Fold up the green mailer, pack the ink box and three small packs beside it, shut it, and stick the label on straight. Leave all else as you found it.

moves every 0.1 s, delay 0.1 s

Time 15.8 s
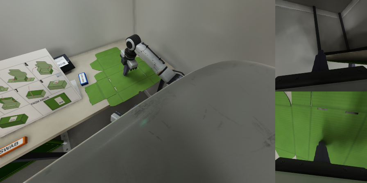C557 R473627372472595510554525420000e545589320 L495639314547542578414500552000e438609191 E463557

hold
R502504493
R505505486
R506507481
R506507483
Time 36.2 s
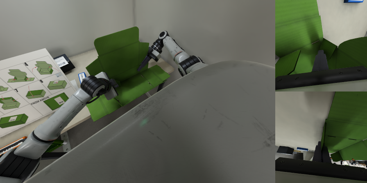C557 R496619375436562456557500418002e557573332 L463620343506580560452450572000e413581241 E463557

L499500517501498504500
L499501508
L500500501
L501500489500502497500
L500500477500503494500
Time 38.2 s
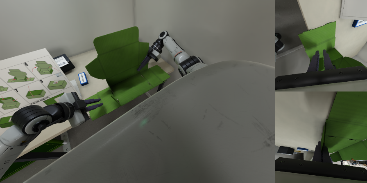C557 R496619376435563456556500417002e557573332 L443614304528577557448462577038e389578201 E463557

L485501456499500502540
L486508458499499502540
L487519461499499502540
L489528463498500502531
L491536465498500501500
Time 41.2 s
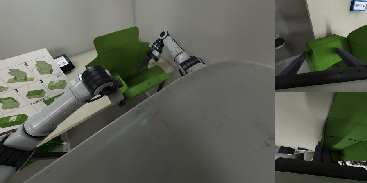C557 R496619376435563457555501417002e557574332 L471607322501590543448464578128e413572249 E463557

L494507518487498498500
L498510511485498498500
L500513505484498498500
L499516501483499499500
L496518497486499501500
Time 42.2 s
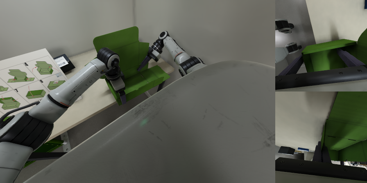C557 R496619376435563458555501417002e558574332 L469621325496600506451493587128e427562261 E463557

L491513485502522506500
L483508485500532506500
L480503491499536507500
L482501497499534507500
L489500500499521505500
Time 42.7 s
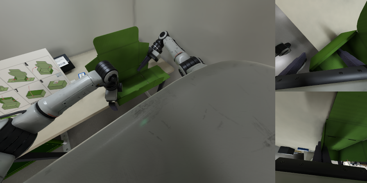C557 R496619376435563457555501417002e558574332 L463625320491598515509486599128e416561257 E463557

hold
L499500499
hold
hold
hold
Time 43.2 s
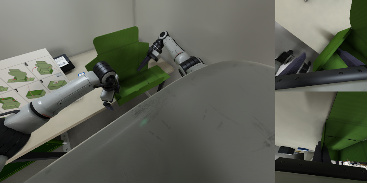C557 R496619376435563457556501417002e557574332 L462625320490598515515487598128e415561256 E463557

L495496512504514508460
L490492523508529516460e501487506
L487492525511532521460
L484495523512529523500
L484495522512525525470
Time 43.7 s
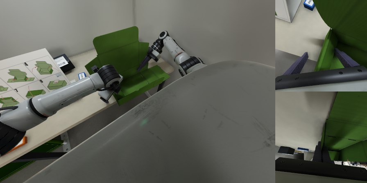C557 R496619376435563457555501417002e557574332 L456622329474589537560485578089e415554259 E463557

L485496522513522525500
L486499522514517525500
L487502521515512524500e515492510
L492502514510507515500e511490508
hold
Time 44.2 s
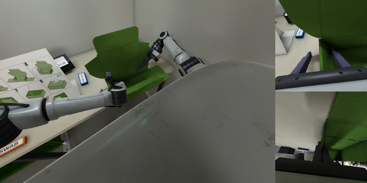C557 R496619376435563458555501417002e558574332 L450621340457562566583500555080e418549262 E463557

hold
hold
L500500500500499500460
L500500500500499500460
L500501500500500500460
hold
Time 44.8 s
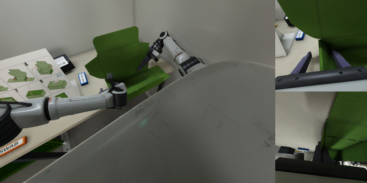C557 R496619376435563457555501417002e558574332 L450621340456561566583500555079e419549262 E463557

L499501500500500501460
L498500500499499501460
R503505501500500499500
hold
hold
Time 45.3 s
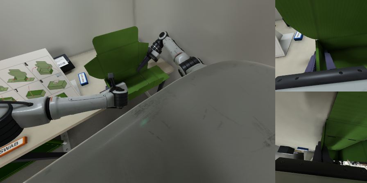C557 R495619375435562457556501417002e557574332 L451621340458561567584499555022e419549263 E463557

hold
hold
hold
L499507500
L499512500
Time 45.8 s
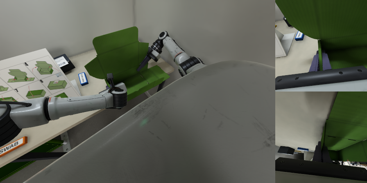C557 R495619376435563457556501417002e557574332 L450621340457561566584500555009e419549262 E463557

L499517500
L499520500
L499517500500499500500
hold
hold
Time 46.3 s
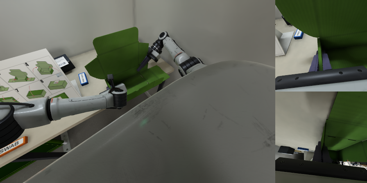C557 R495619376435563458555501417002e557574332 L450623340458563565584500555010e419550263 E463557

hold
hold
hold
L499513502502499502507
hold
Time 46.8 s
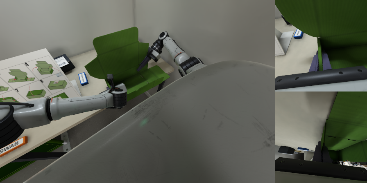C557 R495619376435563458555501417002e557574332 L450624340458563565584500555010e419550263 E463557

hold
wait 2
L498511503
L498511503
hold
L498511503
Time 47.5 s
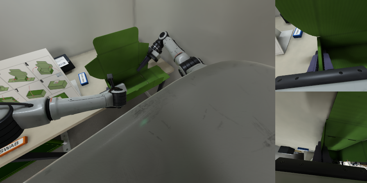C557 R495619376435563458555501417002e557574332 L451624340459565564584499554017e419550263 E463557

hold
hold
R503505501499500499537 L498500503
L499491504
L500489504
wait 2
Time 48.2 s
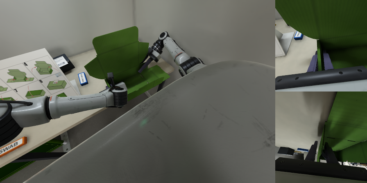C557 R496620375435563457555500417039e558574331 L450621340457562565583500555017e419549262 E463557

hold
hold
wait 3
R500500500
R500500499
hold
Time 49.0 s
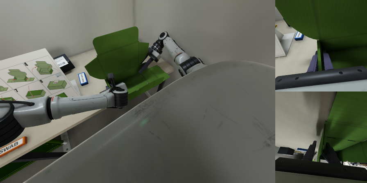C557 R496620375435563457555500417039e558574331 L450621340456561566583500555017e420549263 E463557

hold
hold
L500500500500500500491
hold
hold
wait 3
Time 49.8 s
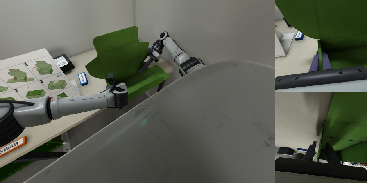C557 R496620375435563457555500417039e558574331 L450621340456561566583500555010e420549263 E463557

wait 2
R500500501502500497500 L495501497
R501500502506500493500 L487501490
R502499503509500490500 L480502485
R501499503511501490500 L479502484
R502499504511501490500 L478502485
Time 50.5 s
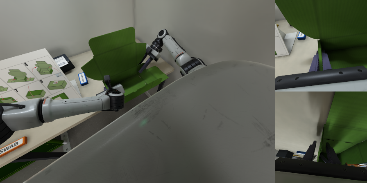C557 R497620376441572462556502417039e560575330 L446621337457561566583500555010e415548260 E463557

R503499504512501491500 L478503485
R502499505513501492500 L478503484
R502499505514501493500 L479504483e481500486
R502498506515502494500 L478504484
R503498506516502495500 L478504484
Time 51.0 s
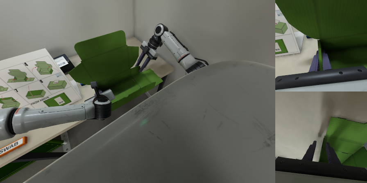C557 R498619378454587484555513417039e567577327 L434621328457561566583500555010e404546254 E463557

R502498505512501496500 L482504487
R500499502505500498500 L491504493
hold
R500501500
L499505499500499500500
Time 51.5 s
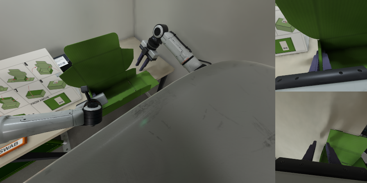C557 R498618380459591500554524420039e571578325 L428621323456561566583500555010e398544249 E463557

R500500500500500500500
hold
hold
R499501500 L499505499
R497501500 L497505498 B500500499
B500500497
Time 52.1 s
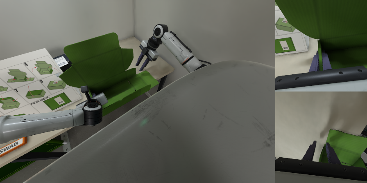C557 R498618380459591500554524420039e571578325 L428621323456561566583499556010e398544249 E463557

R497500501500499500500 L497505498499499501500 B500500494
R496500501 L496505498 B499500492
R494500500500499500500 L496504498500499500500 B499500491
R491500500500499500500 L496504498 B500500490
R489501501500498500500 L496504497500499500500 B500500488
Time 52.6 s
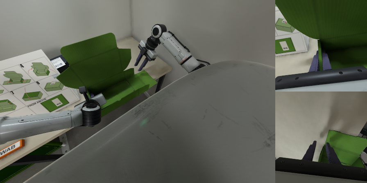C557 R496618380459591499555524420039e569579326 L425621322454561565582500557010e397544248 E463557

R488501500500498500500 L494504496500498500500 B499500486
R487500500500498500500 L493504495500498500500 B499500485
R485500500500497500500 L492504493500497500500 B499500483
R482501499500497500500 L490504492500497500500 B499500482
R482501499500497500500 L489504492500497500500 B499500481
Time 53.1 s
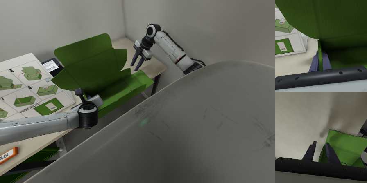C557 R489618380459591497559524423039e563578328 L421621319452561562579500561010e395544245 E463557

R480500499500497500500 L489504490500497500500 B499500480
R478500499500496500500 L488504490500497500500 B499500479
R477501497500496500500 L488504489500496500500 B499500478
R476500497500496500500 L487504489500496500500 B499500477
R476500497500496500500 L486504488500496500500 B498500477
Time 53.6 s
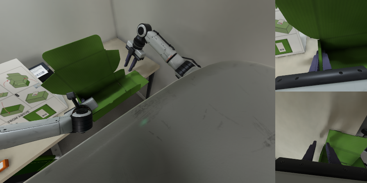C557 R475618378460591494565524428039e552577330 L413621312447561559574500567010e391543241 E463557

R475500496500496501500 L486504487500496500500 B498500477
R473501495501495501500 L486504486500495500500 B499500476
R473500495501495500500 L486504485500495500500 B499500476
R474501495500496500500 L486504485500495500500 B499500476
R474500494500496500500 L486504484500495500500 B499500476
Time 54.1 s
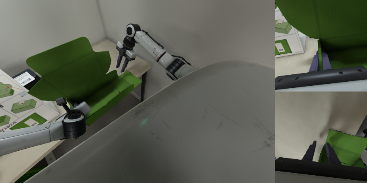C557 R463618376460591491571524433039e541576331 L406621305442561554569500573010e388543236 E463557

R473500493500495500500 L486504484500496500500 B499500476
R473501493500495500500 L487504484500496500500 B498500477
R474500492500495500500 L487504484500495500500 B498500477
R475500492500496500500 L488504483500495500500 B499500478
R476500492500496500500 L488504483500495500500 B499500479
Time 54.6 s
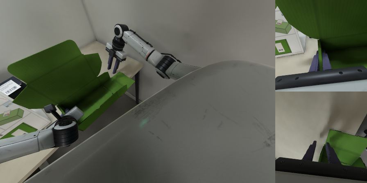C557 R448618372461591487576524440039e529572331 L398621296438561549562500578010e384542230 E463557

R476501491500496500500 L489504483500496500500 B499500480
R477500491501496500500 L489504483500496500500 B499500481
R478500492501496500500 L489504483499495500500 B499500482
R479500492500496500500 L490504483499495500500 B499500483
R481500491500496500500 L490504484499496500500 B499500484
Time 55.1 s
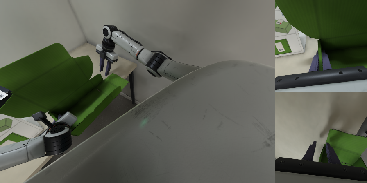C557 R436618367462591484581524446039e518567329 L392621288434561544555500583010e381542224 E463557

R482500492500497500500 L491504485499497500500 B499500486
R483500493500497500500 L492504485499497500500 B499500488
R485500493500497500500 L492504486499496500500 B500500489
R487500493 L493504487 B500500491
R489501494500498500500 L494504490500497500500 B500500492
